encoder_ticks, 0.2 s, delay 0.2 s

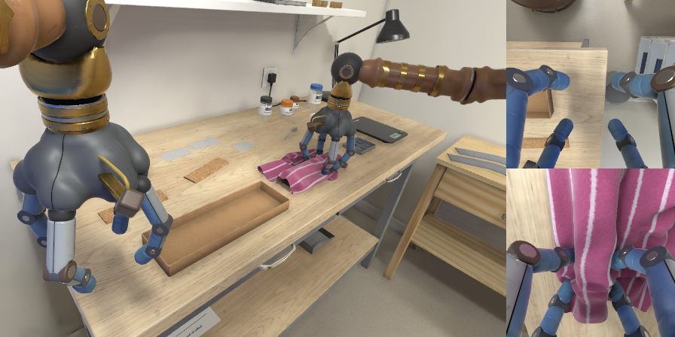R joints 76 42 -102 99 41 -88 74, 566 -337 928, 0 0 -100, 71 -71 0, 50, tips 0 -37 179, 35 7 178, 7 32 178, -34 -6 178. L joints 78 65 -114 122 56 -85 7, 486 328 1049, 0 0 -100, -71 70 1, 79, tips 0 49 179, 49 0 179, 0 -49 179, -50 0 179. Torso joints 618. Base. Camera 161 406 1367, 59 -63 -51, -68 -72 10
2912,2525,882,3171,2513,1044,2892,50,0,-37,179,35,7,178,7,32,178,-34,-6,178,2938,2788,751,3440,2686,1077,2124,79,0,49,179,49,0,179,0,-49,179,-50,0,179,618,0,0,2048

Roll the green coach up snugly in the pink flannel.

2907,2523,884,3162,2511,1049,2889,35,0,-27,175,21,0,173,0,18,173,-20,0,172,2938,2788,751,3440,2686,1077,2124,79,0,49,179,49,0,179,0,-49,179,-50,0,179,618,0,0,2048
